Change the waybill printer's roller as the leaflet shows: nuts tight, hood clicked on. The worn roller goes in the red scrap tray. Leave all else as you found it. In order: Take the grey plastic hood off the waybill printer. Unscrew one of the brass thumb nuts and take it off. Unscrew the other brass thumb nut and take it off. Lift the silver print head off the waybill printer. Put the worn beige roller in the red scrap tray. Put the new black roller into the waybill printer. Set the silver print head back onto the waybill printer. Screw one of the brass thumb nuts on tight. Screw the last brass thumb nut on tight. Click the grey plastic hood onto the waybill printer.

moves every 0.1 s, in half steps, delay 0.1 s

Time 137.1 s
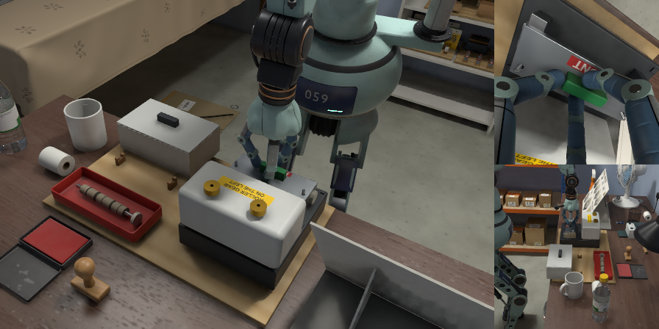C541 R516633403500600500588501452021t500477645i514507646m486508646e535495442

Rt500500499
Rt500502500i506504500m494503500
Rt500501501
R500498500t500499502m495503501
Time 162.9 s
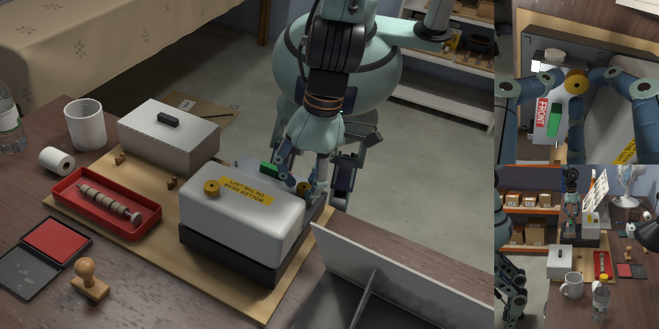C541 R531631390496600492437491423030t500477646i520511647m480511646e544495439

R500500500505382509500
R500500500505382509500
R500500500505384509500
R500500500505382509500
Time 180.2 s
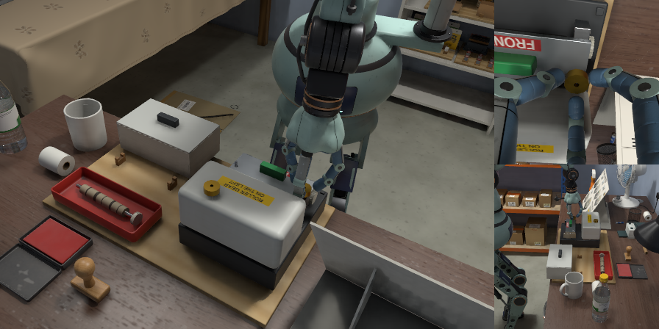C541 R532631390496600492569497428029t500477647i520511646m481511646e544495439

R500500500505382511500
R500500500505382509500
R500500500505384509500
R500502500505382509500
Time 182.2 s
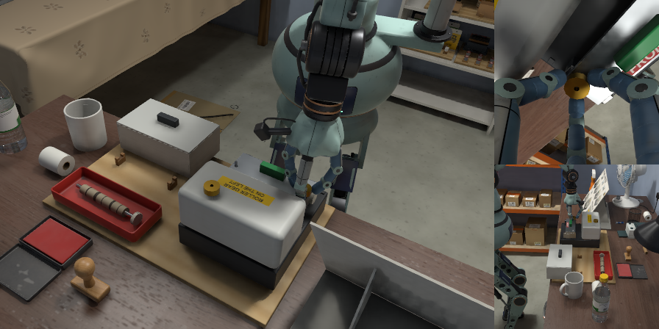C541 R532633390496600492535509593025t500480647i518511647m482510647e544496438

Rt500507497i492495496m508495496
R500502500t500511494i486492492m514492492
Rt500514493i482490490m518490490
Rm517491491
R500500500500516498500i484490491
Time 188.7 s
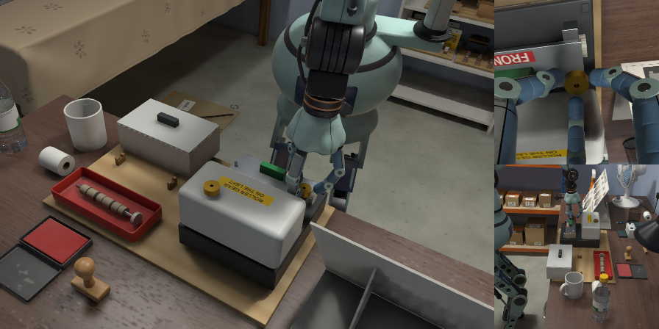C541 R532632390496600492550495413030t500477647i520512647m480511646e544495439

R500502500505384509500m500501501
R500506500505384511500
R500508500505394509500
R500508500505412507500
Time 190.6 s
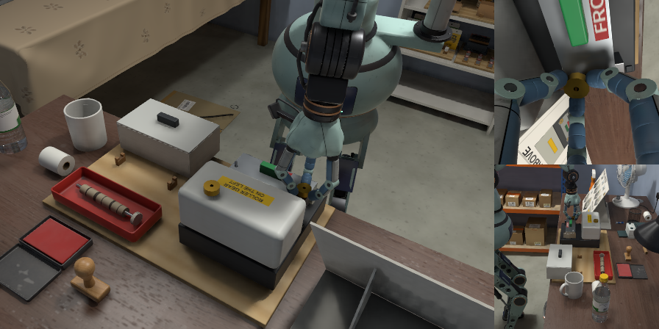C541 R532633390496600492596506528022t500481646i517509646m485510646e544496438

R500500502500516498500
R500500502498542496500
R500500500497572494500
R500500500495598493500
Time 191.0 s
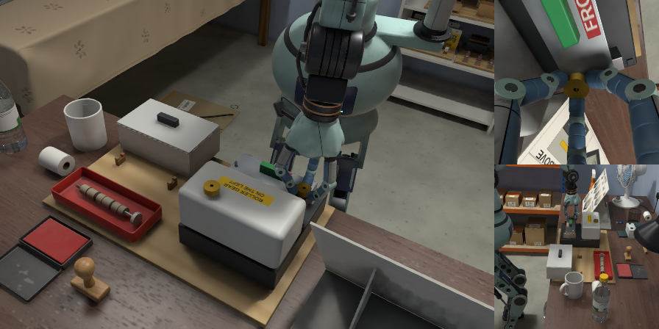C541 R532634390496600492600505506021t500481646i516509646m484509646e544496438

R500500500495610491500
R500500500495614491500
R500500500495616491500
R500500500495616491500
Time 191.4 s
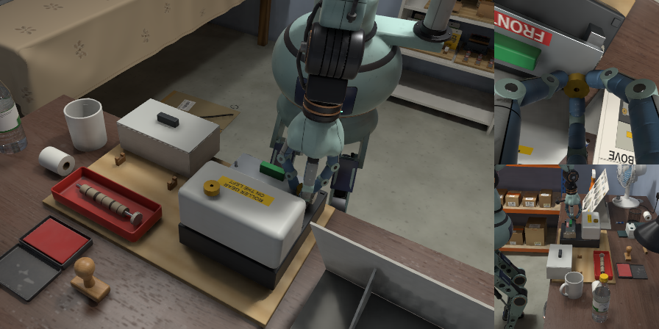C541 R531634390496600492573498431021t500482646i516509646m485510646e544496437

R500500500495614491500
R500500500495614491500
R500500500495612491500
R500500500493616491500
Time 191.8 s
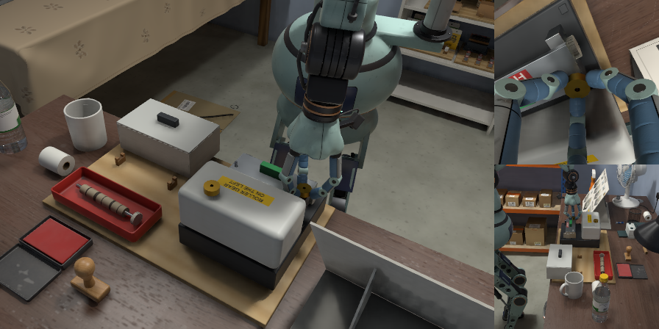C541 R531634390495600493496493400021t500482646i517510646m485510647e544496437

R500500500493616491500i483491491m515488491
R500500500495616489500
R500500498495616489500
R500500498495614491500
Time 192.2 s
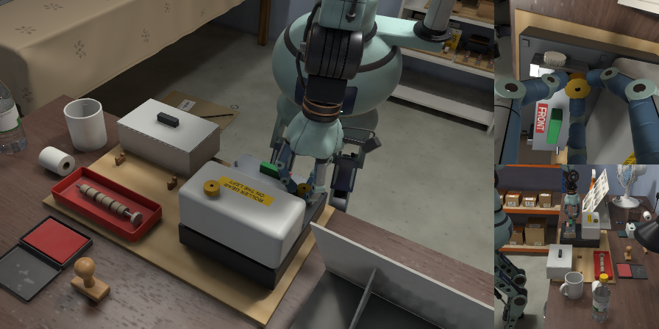C541 R531634390496600493415493448021t500482646i517510647m485510646e544496437

R500500500493616493500
R500500500493614493500
R500500498495616491500i481493490
R500500498495616491500m512487492
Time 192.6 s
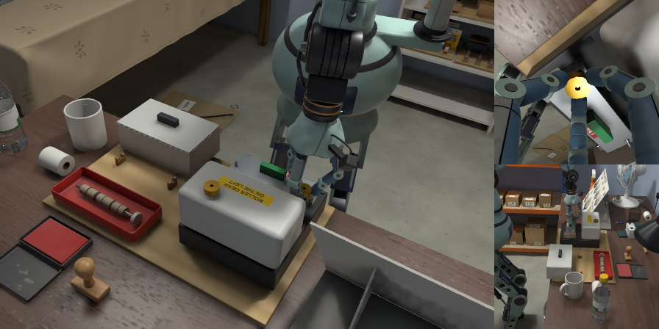C541 R532634390496600493405499531021t500482646i518507647m487512646e544496437

R500500500495616491500
R500500500495616491500i480498491m510483492
R500500500495606493500
R500500502497588494500i480503492m508478492
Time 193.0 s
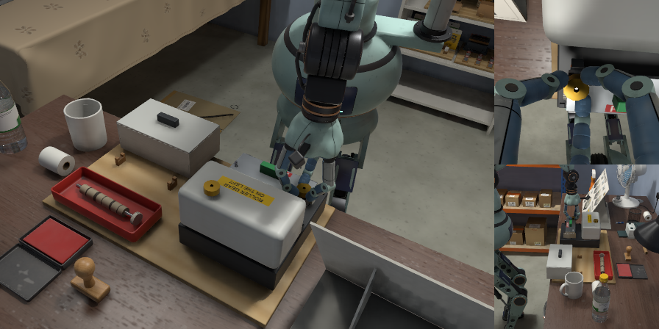C541 R531634389496600492451505587020t500482646i517503645m489516646e544496437

R502500504498558496500i480506492m506475491
R504500502498528498500
Rt501513494i484503494
hold
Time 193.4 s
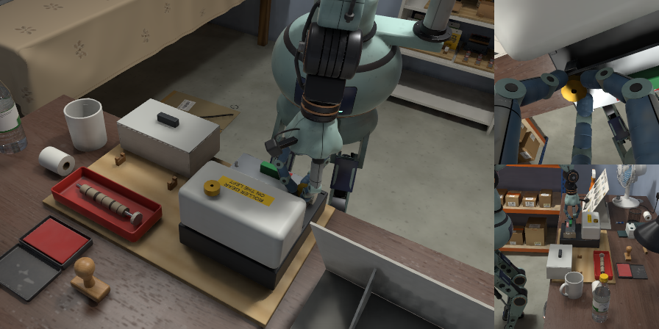C541 R531634390496600492485507599019t500481647i514505645m491516645e544496437

Rt501513494i484504494
Rt500507497i493500497m503487497
Rt500501500i499500500m500500501
Rt500498500i502501500m498501500
Rt500496500i502503500m495501500
Rt500493500i505506500m491501500
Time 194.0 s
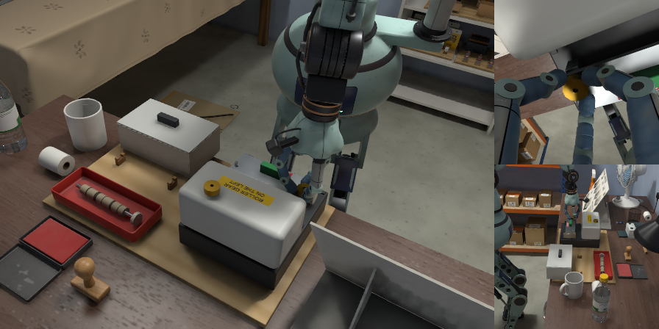C541 R531634390496600492485507599024t500479647i518505646m491519645e544496438

Ri505507501m488499501
Rt500497500i504507501m491496501
Ri502503501m495498501
R500500500m496497501
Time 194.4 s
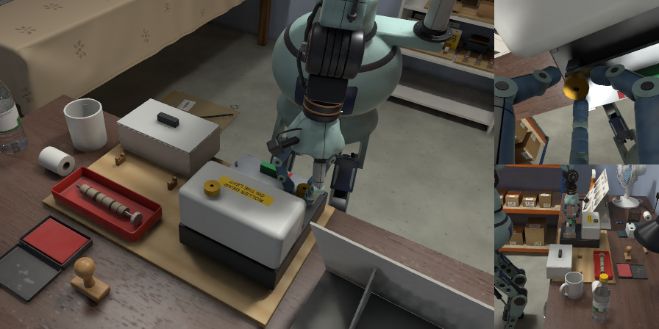C541 R532634390496600492485507599036t500473647i523513646m480515646e544496438

R500498500m495497501
R500490500500498500500m495496501
R500476500500496500500m498498501
R500454500500490500500m501500500
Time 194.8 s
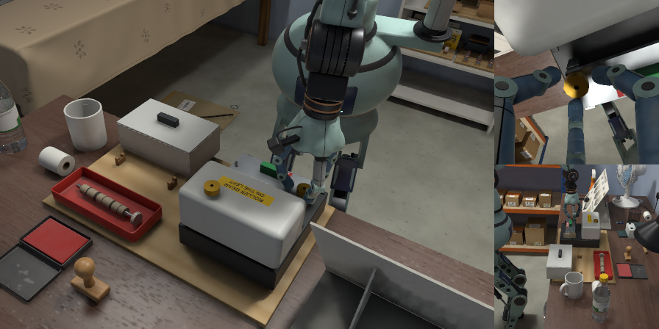C541 R531632390496600492484507598037t500474647i523513647m476512647e544496438

R500428500502484502500m502501500
R492420499504468502500
R479432492504442504500
R464454486507418505500
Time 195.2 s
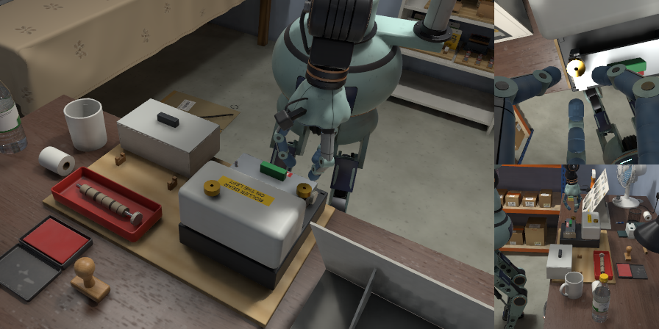C541 R530617390496600493465505594037t500474647i523513647m477513647e546489447

R454480481511404507500
R447494480511394505500
R447498480511392505500
R448500482510394503500
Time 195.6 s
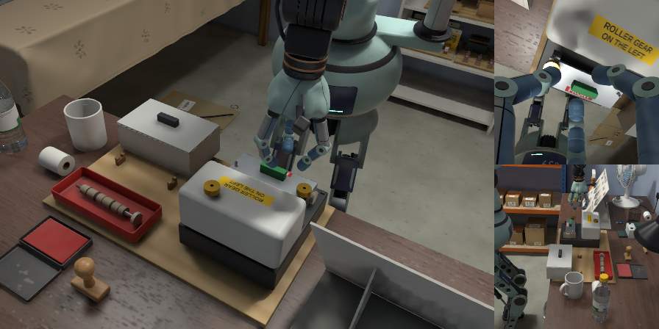C541 R520613386497600497411498546037t500474647i523513647m477513647e543489447

R448500484510394501500
R448500482508392501500
R450498482508394501500
R450498482510394499500
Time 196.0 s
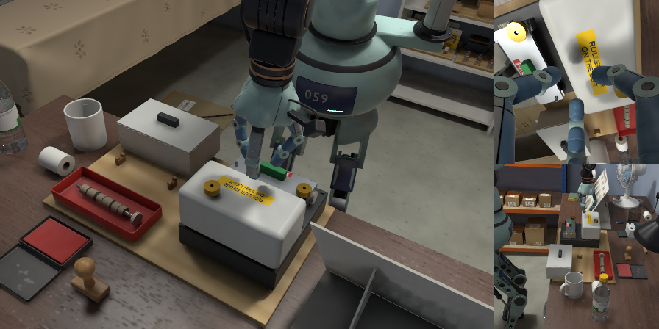C541 R509613382497600501405497469037t500474647i523513647m477513647e538493443

R448500482510394497500
R450500482510398497500
R450498482507398495500
R458498485507414495500
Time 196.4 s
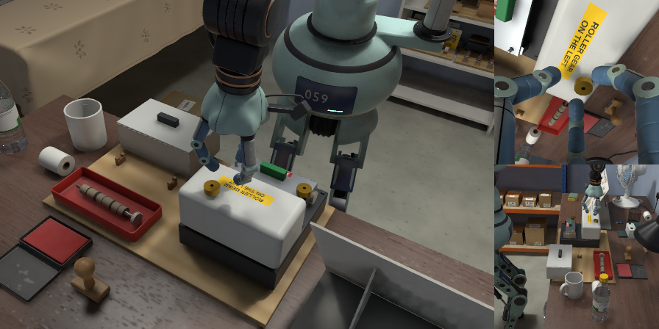C541 R498612378497600506455504411037t500474647i523513647m477513647e532499438

R471500491506438497500
R483500494502464498500
R494500497500486500500
hold
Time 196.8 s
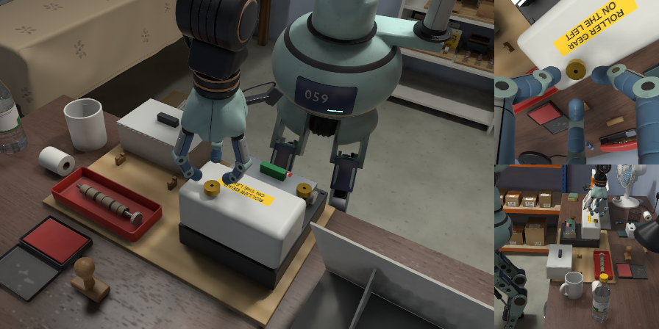C541 R492612376497600508494508401037t500474647i523513647m477513647e529503436

R500500500500500500500
hold
hold
R498512502
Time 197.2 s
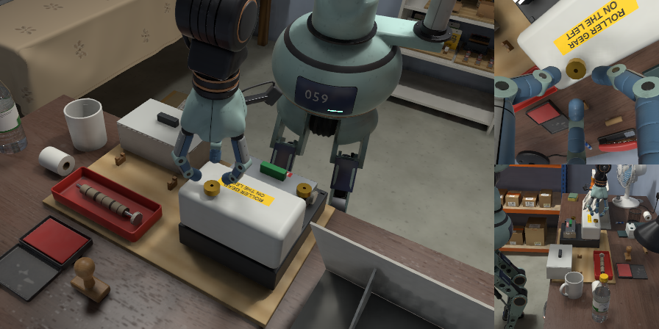C541 R492612376497600508494508400037t500474647i523513647m477513647e529503436

R496524504
R496532504
R498534502
R500532502
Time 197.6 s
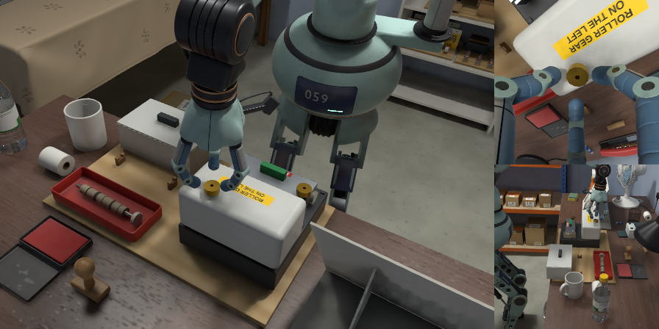C541 R492618377497600508494508400037t500474647i523513647m477513647e528505435

R500526502
R498516502
hold
R500500500
